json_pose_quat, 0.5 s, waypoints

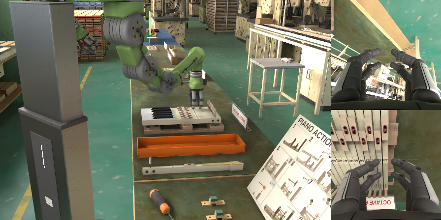R 610 -154 77, 3 -1 -100, 70 72 1, 25, tips 18 -21 147, 18 20 146, -18 19 147, -18 -20 146. L 467 463 310, 52 -24 -82, 4 96 -26, 21, tips 18 18 146, 18 -19 147, -18 -19 146, -18 19 146. Base. Camera -759 -1058 634, 73 59 -34, 63 -78 0
{"right": {"position": [0.610, -0.154, 0.077], "rotation": [0.014, 0.376, 0.926, 0.000], "gripper": 0.025, "thumb": [0.018, -0.021, 0.147], "index": [0.018, 0.020, 0.146], "middle": [-0.018, 0.019, 0.147], "ring": [-0.018, -0.020, 0.146]}, "left": {"position": [0.467, 0.463, 0.310], "rotation": [0.272, -0.019, 0.953, -0.132], "gripper": 0.021, "thumb": [0.018, 0.018, 0.146], "index": [0.018, -0.019, 0.147], "middle": [-0.018, -0.019, 0.146], "ring": [-0.018, 0.019, 0.146]}, "base": [0.000, 0.000, 0.000]}

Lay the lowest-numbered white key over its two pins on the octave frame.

{"right": {"position": [0.644, -0.145, 0.176], "rotation": [0.143, 0.373, 0.915, 0.051], "gripper": 0.061, "thumb": [0.018, -0.038, 0.147], "index": [0.018, 0.038, 0.146], "middle": [-0.018, 0.038, 0.147], "ring": [-0.018, -0.038, 0.146]}, "left": {"position": [0.467, 0.462, 0.311], "thumb": [0.018, 0.019, 0.146], "index": [0.018, -0.019, 0.146]}}
